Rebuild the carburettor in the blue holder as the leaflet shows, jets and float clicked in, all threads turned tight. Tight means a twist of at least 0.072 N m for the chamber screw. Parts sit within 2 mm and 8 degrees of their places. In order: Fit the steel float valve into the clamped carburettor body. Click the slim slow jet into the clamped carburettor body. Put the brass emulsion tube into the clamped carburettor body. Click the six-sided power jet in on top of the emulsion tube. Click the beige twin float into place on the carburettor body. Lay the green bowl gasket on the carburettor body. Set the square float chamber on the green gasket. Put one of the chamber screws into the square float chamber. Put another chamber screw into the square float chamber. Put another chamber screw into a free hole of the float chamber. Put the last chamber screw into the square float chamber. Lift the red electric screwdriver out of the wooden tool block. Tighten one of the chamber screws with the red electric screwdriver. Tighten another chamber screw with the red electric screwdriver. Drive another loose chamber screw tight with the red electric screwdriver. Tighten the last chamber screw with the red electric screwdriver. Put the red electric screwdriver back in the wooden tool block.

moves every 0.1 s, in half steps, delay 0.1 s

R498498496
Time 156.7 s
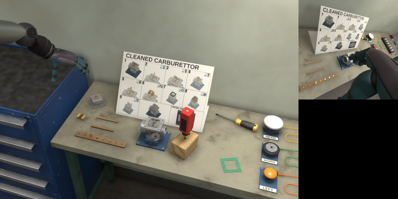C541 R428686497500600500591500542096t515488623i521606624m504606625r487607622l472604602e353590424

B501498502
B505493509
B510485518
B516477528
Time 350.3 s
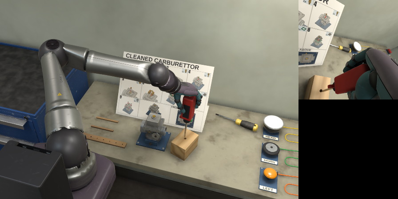C541 R537716488512599497586491550032t493522621i522564624m506573626r489580622l472568609e422653480

R503520502502526494500
R502526501
R501536498
R501544496500502500500e500532507
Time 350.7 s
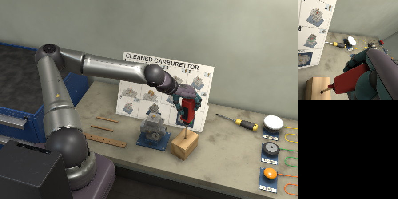C541 R537719489514599497591489540032t493522621i522564624m506573626r489580622l472568609e420656480

R501552496t511530493m500490496r499495499
R501556496
R502554497
R502548497
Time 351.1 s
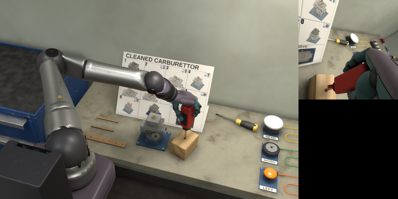C541 R537729489513599496591489539032t494521621i522564624m507573625r488580622l472568609e420662482

R501536498
R501524498e498524503
R501512498
hold
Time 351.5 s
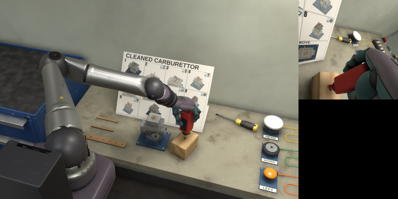C541 R537734489513599496591489539032t494521621i522564624m507573625r488580622l472568609e421666482

hold
hold
R500500497t507523495i499491497m500493498r500497500
Rt502508499i499497499m500497499r500499500
Rt500499500i500501500m500501500r500501500l500501500
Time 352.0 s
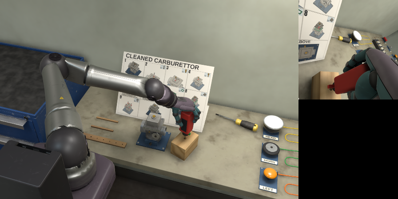C541 R537734489514599496591489539033t493521621i522564624m507573625r488580622l472568609e421667482

Rt500497500i500503500m500503500r500503500l500504500
Rt500496500i501505500m500505500r500505500l500506500
Rt509485502i500521501m499516500r500516500l499519500
Rt515483503i499523501m498516500r500517500l500521499
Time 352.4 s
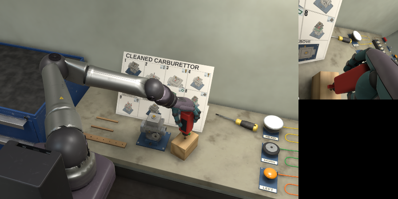C541 R537734489514599496591489539048t495514621i523573625m507581626r488588622l472578610e421667482

Rt515488503m498510500r500509499
Rt512496502r500498499
Rt507500501m499500500r500493500
Rt505501500
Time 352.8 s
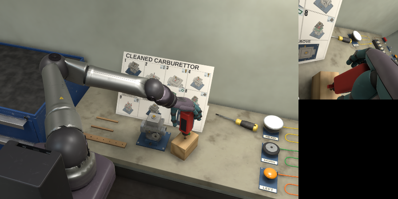C541 R537734489514599496591489539073t512502625i521590625m505591625r488594621l472592608e421667482

R501498498
hold
R501496498
R500494497
R500486497
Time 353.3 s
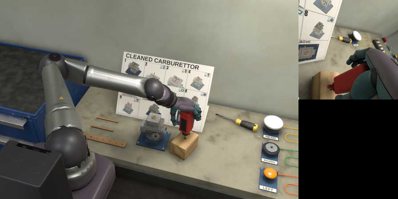C541 R537734489514599496591489539073t515503624i521590625m504591625r488591622l472592608e421666482

R500476497
R500456497
R501438496e493460493
R500418497e495452489
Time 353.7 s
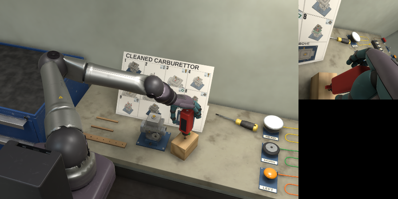C541 R537728489514599496591489539073t515503624i521590625m504591625r488591622l472592608e420662481

R495410494e488452486
R479410488
R464422481
R466448483
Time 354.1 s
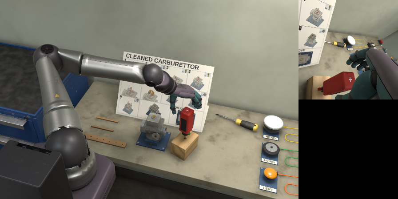C541 R534715488514599497591489539073t515503624i521590625m504591625r488591622l472592608e416654478

R478472486
hold
R500498497
hold
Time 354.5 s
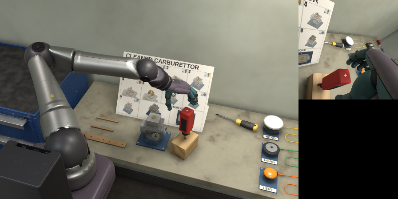C541 R531711486514599496591489539073t515503624i521590625m504591625r488591622l472592608e413652477

hold
hold
hold
hold
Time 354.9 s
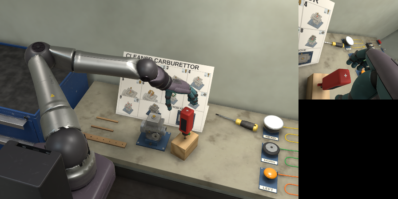C541 R531711486514599496591489539073t515503624i521590625m504591625r488591622l472592608e413652477

hold
hold
hold
hold
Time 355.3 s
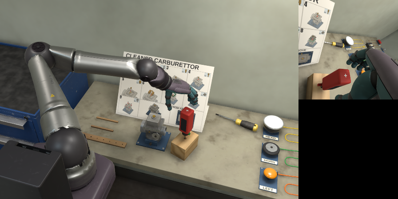C541 R531711486514599496591489539073t515503624i521590625m504591625r488591622l472592608e413652477

done
